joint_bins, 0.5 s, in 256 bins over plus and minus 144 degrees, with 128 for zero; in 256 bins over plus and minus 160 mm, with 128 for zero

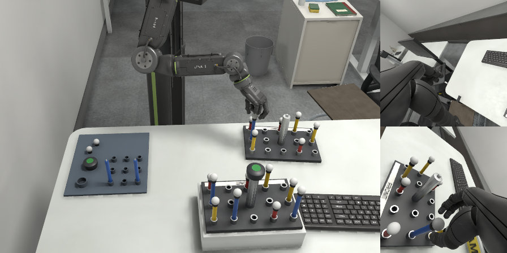R joints -14 30 -9 119 8 -65 28, 410 -269 142, 1 -4 -100, 100 -8 1, 33, tips 12 17 104, 20 62 105, 5 62 105, -8 34 55, -18 33 50. L joints 124 3 -99 70 90 -81 67, 565 -67 613, 0 0 -100, -100 0 0, 81, tips 13 10 103, 18 -89 104, 3 -90 105, -11 -90 102, -24 -88 86. Torso joints 862. Base. Camera 677 -1301 957, -35 68 -64, 89 46 1

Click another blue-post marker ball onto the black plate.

114 134 138 139 134 129 128 103 128 128 128 128 128 128 128 128 128 128 128 128 128 128 128 128 128 128 128 128 128 128 255 128 128 128 128 128 128 128 128 128 128 128 128 128 128 128 128 128 128 128
